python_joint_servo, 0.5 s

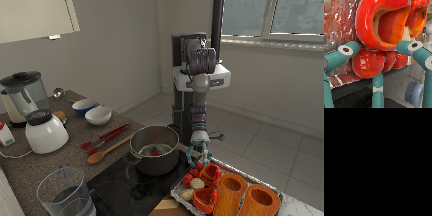R joints 8 79 124 -76 47, 481 -60 52, 80 -12 -59, 29 -78 55, 49, tips 0 -31 123, 27 16 123, -27 16 123. Torso joints 843. Camera 973 -212 591, -87 3 -49, 7 100 -7
arm.servo_j([0.145, 1.371, 2.158, -1.330, 0.824])
arm.gripper.move(0.049)
arm.move_thumb(0.000, -0.031, 0.123)
arm.move_index(0.027, 0.016, 0.123)
arm.move_middle(-0.027, 0.016, 0.123)
torso.move(0.843)

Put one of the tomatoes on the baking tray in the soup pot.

arm.servo_j([0.143, 1.378, 2.140, -1.317, 0.825])
arm.gripper.move(0.050)
arm.move_thumb(0.000, -0.032, 0.123)
arm.move_middle(-0.028, 0.015, 0.123)
